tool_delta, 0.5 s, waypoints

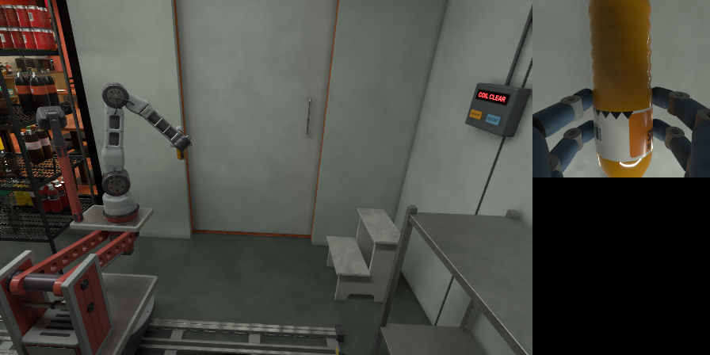R -510 515 1725, -29 26 92, -95 1 -30, 51, tips 19 -33 146, 18 35 146, -18 36 146, -18 -31 146. Base. Camera 1398, 1 39 92, 100 -3 0

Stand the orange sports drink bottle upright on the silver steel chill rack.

R499500499500500500485t500523493i500463487m500462487r500535487 B501467433
